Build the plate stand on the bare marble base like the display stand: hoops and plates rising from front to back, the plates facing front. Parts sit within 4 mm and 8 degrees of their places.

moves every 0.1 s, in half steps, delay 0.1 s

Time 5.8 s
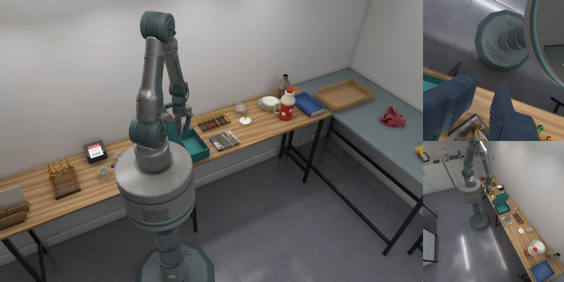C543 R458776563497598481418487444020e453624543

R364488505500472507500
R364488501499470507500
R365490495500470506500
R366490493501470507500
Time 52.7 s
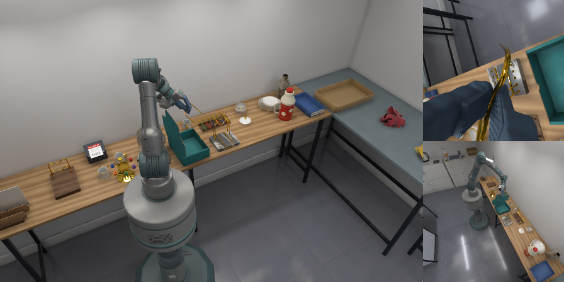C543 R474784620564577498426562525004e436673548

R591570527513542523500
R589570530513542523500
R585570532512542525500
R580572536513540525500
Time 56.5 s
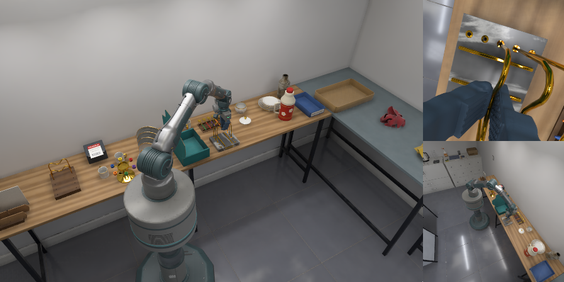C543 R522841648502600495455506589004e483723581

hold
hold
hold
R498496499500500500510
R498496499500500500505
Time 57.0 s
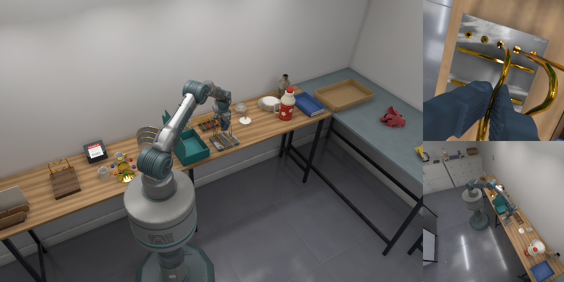C543 R522842647502600495455506589004e483724581

hold
hold
hold
R499498497
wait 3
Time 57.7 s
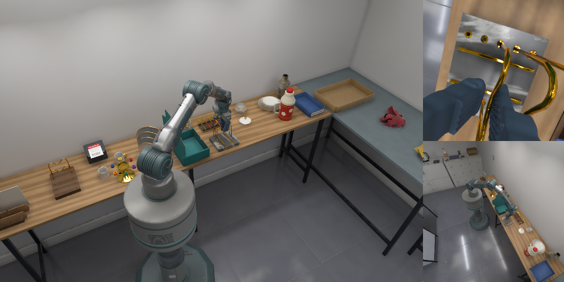C543 R522843648502600495455506589011e483724581

R496476500
R494454504
R493428501500498500500
R490416493498494499509
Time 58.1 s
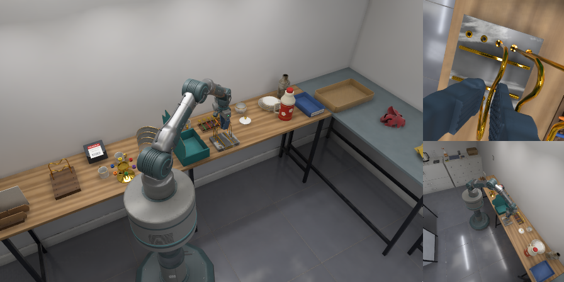C543 R521837648502600495455506589011e482721581

R475406474493484496500
R459402458485474494500
R441404446481466494500
R432408440478460493500
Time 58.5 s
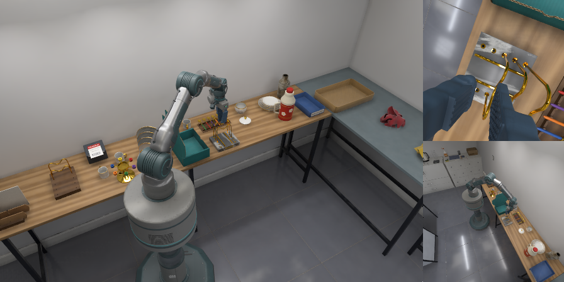C543 R515818643506599489444513582020e476708575

R425414437478456493500
R422418438477456493500
R417424442477456494500
R411428444479454497500
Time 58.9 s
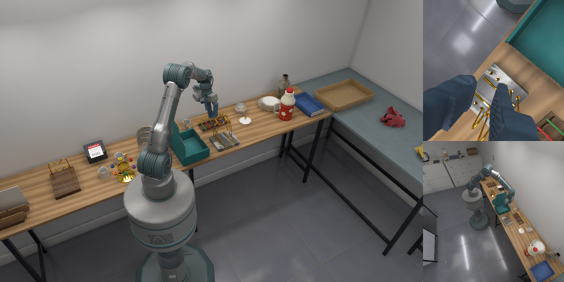C543 R500800630517596478423527558020e464692567

R402434450482454498500
R396438455483454499500
R389446461485456501500
R383452467488456503500
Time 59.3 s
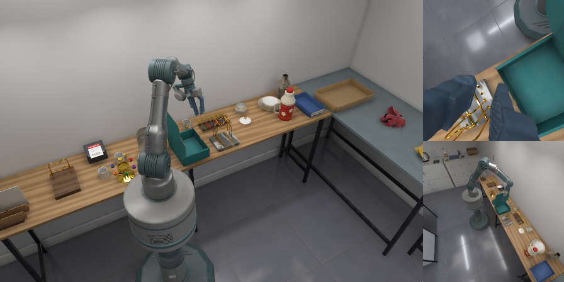C543 R480787620527593474410534526020e450680557

R378460471491456505500
R375466473491458506500
R371474475493458509500
R370480478493458510500
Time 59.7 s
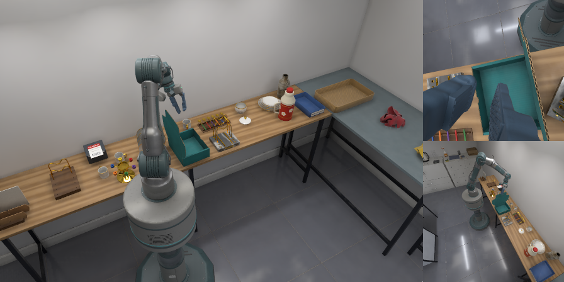C543 R454780615532592478405532495020e438673547

R368488476494460510500
R368494475495460512500
R368502475496460513500
R370508475495460513500
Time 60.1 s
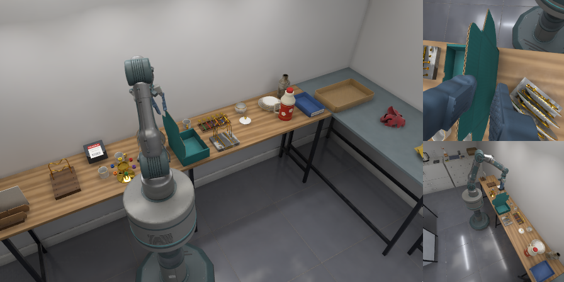C543 R427778610532593484409525466020e428670541

R369516474494460513500
R370522472494460513500
R373530471493460512500
R375534470494460513500
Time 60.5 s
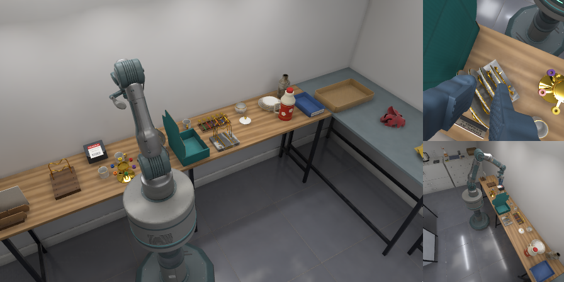C543 R400781604529595489422517440020e420671538

R374540470494460511500
R375542469495460512500
R376546470494460511500
R376546470495460512500
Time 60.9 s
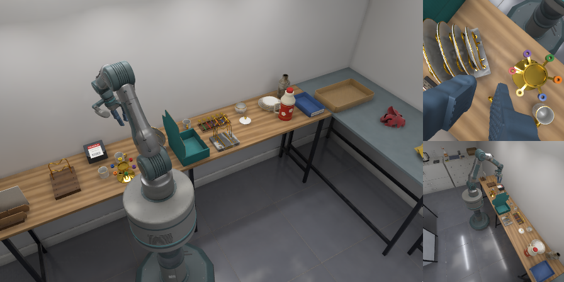C543 R374790598525597493441510420020e408674539

R376548470495460511500
R378548471496462512500
R377546472495462512500
R376546473496460512500
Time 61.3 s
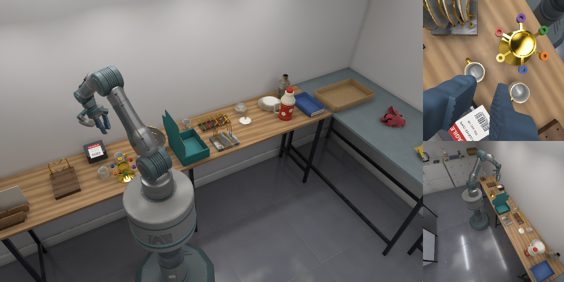C543 R349800592521598496465503406020e394681541

R374544475496460512500
R374544474497460511500
R374542475496460513500
R375542472497460512500
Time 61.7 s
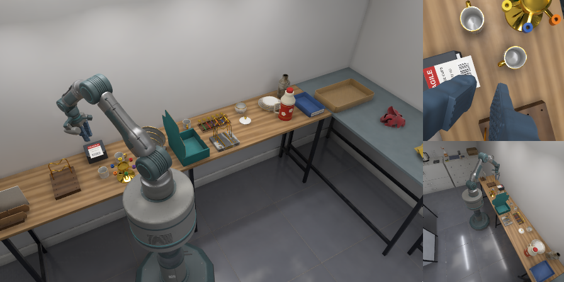C543 R323809587515599498494499400020e380691542

R375540471498460512500
R375542470499460514500
R377546467498458514500
R383550465497460514500
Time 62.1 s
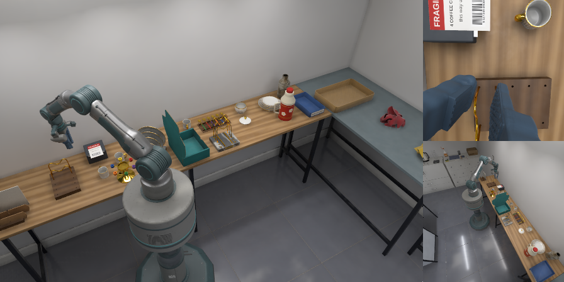C543 R297818582508600500522498403020e366705541

R399556468499464512500
R420556474500470511500
R453548482501482507500
R478534489500492504500
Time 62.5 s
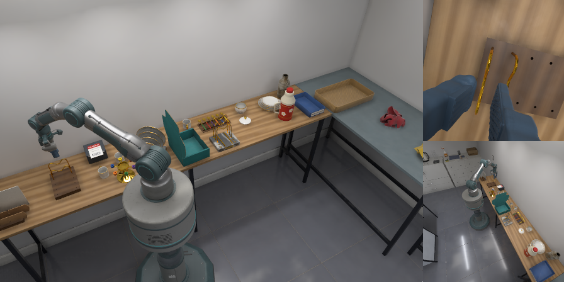C543 R277829576502600500545499411020e355721539

R494518495
R499506497
hold
hold
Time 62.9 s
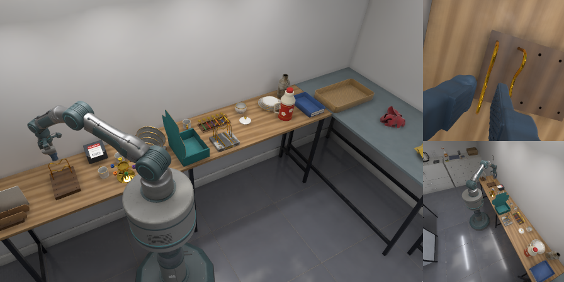C543 R275833575501600500547500412020e352725539

hold
hold
R505496498
R508496498
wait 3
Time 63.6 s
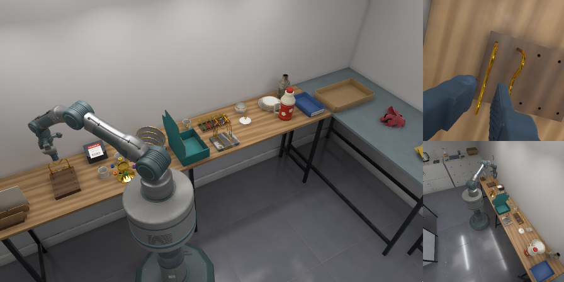C543 R276832575500600500547500412020e353724539

R503524499
R502550501
R500560500
R499550502501498503500
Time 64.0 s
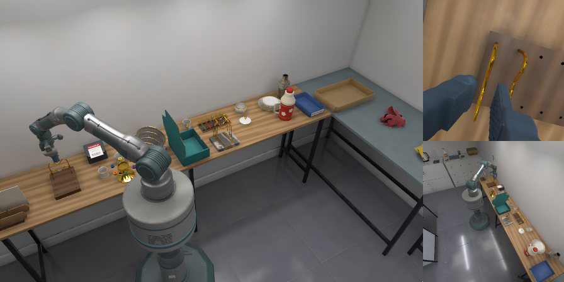C543 R276838575501600500547499412020e352728540

R501536503
R501524503
R499510502
hold
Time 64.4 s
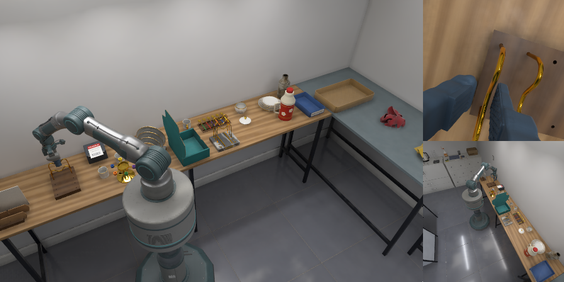C543 R275847576500600500548500412020e350733541

R503496499
R504496497500500500480
hold
hold
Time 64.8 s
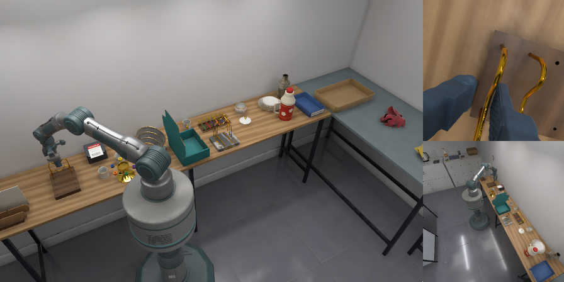C543 R275848576500600500548500412020e350734541

hold
hold
hold
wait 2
R503472499
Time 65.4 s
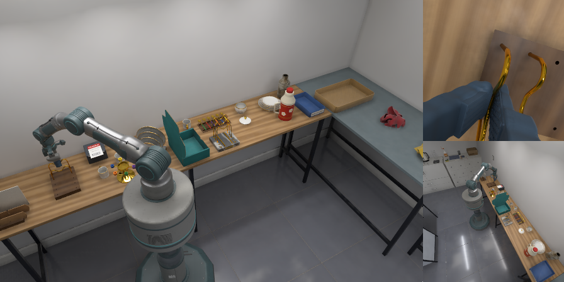C543 R275848576500600500548500412004e350734541

R504446500
R510426503503504499500
R521422507504508497500
R543414518509518496500
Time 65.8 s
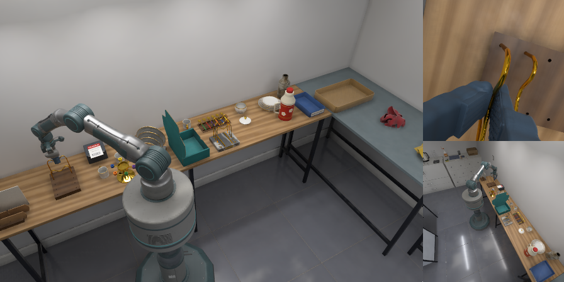C543 R276839577500600501547501412004e352728540

R568408530513526493500
R587408536517530492500
R597414536518532492500
R604422536518534491500
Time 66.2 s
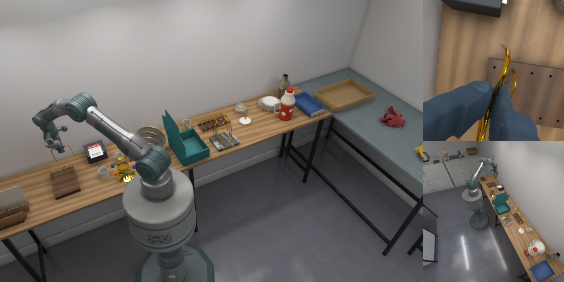C543 R288821582504600508532507405004e360711539

R609426535519534491500
R612430532518532491500
R615432531519532490500
R618438530519534491500
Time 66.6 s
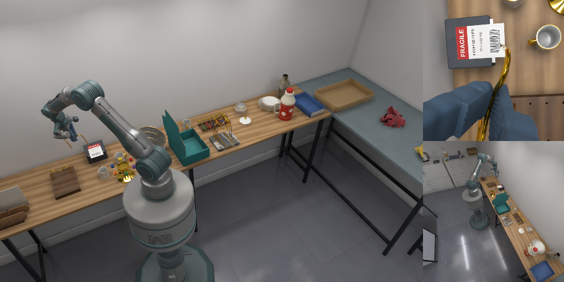C543 R310806590512597519509518402004e373694536

R618440529520534490500
R620442529519532491500
R622444527519532490500
R625446527518532488500
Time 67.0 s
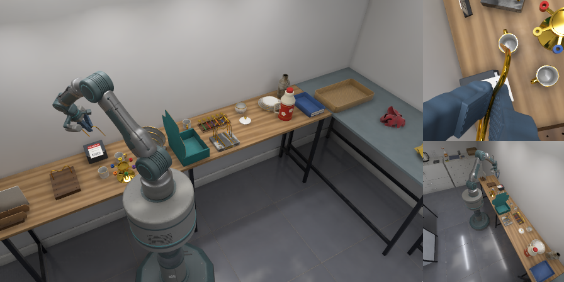C543 R334794597522593528488532406004e386682533

R623446528519532487500
R623448529519532487500
R623450528519534488500
R624450527518534487500
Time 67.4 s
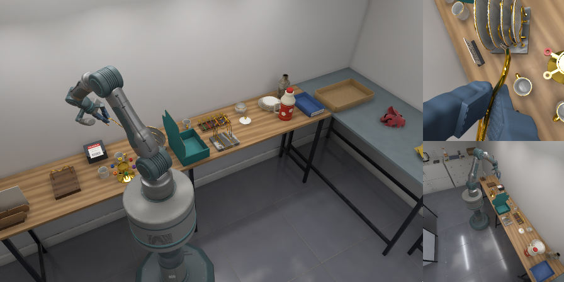C543 R359783603536587533470545416004e398675531

R625452526520534486500
R625454526520534487500
R627456524520536487500
R627460524519536488500
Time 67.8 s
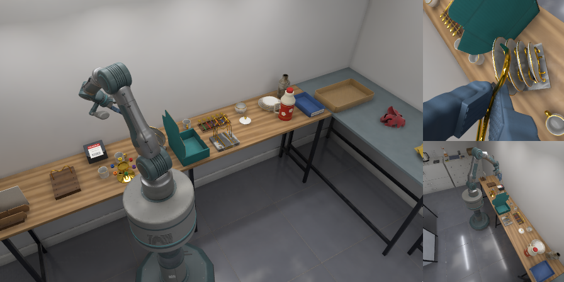C543 R385774609551579534455558432004e408671530

R629466523518536490500
R628472522519536490500
R629480521520538493500
R630492519518538497500
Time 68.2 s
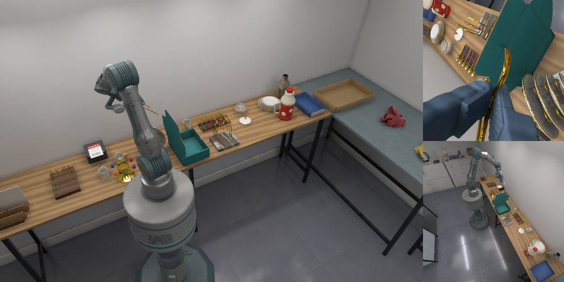C543 R411767614564571529444569454004e416669531

R629502517518536501500
R630514514518536504500
R625524513519536507500
R622536510518536510500
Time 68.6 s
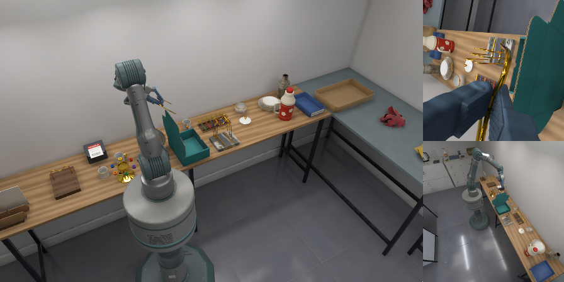C543 R437768618570569520435573479004e423668534

R619544507518536512500
R615552504516538517500
R610556502514538519500
R606562502514538520500
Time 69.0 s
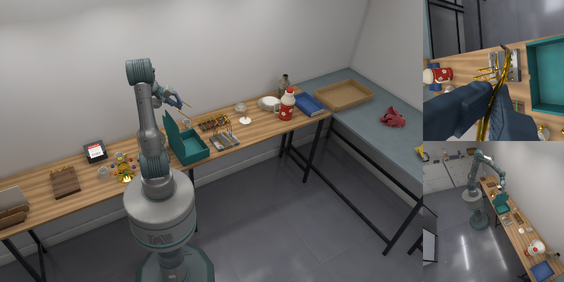C543 R462776620567573509426567507004e431670540

R602566504513540521500
R598568505513542522500
R593570506513542522500
R589570510513542523500
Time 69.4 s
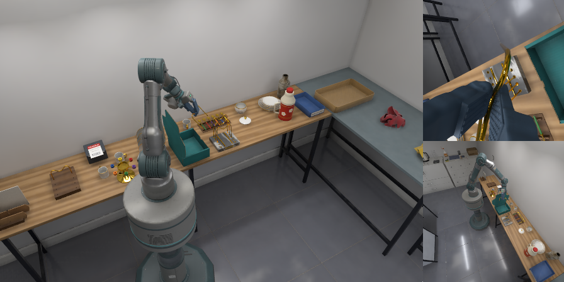C543 R484790621556583498423553535004e442675550

R585570513512542523500
R583572518511540526500
R581574520512540526500
R576576525512538526500
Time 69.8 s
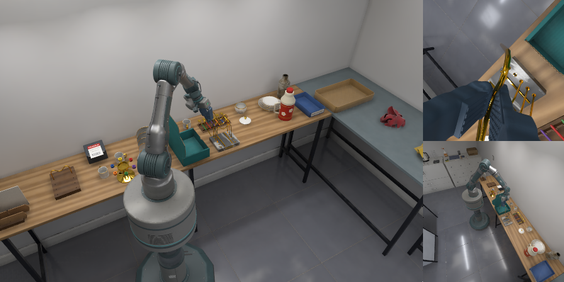C543 R502806625538592490429536561004e457685561

R572578530514536528500
R569582535515534528500
R563582540517532527500
R548580542515526523500
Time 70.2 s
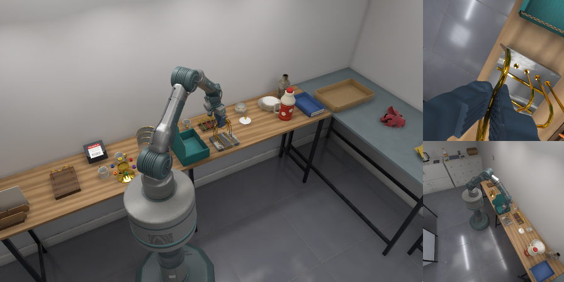C543 R518823631516598491444517581004e475700570

R531570541514520518500
R513550530510512510500
R500530518507504504500
R494512508
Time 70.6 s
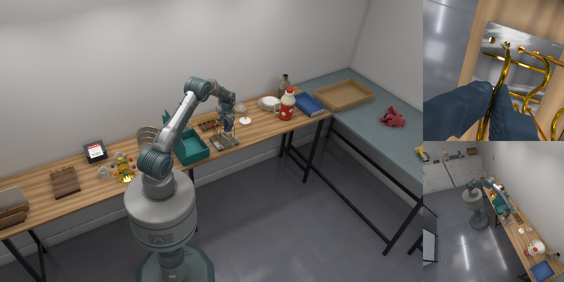C543 R527838640501600498456502590004e486716575

hold
R496496498500500500500
hold
hold
hold
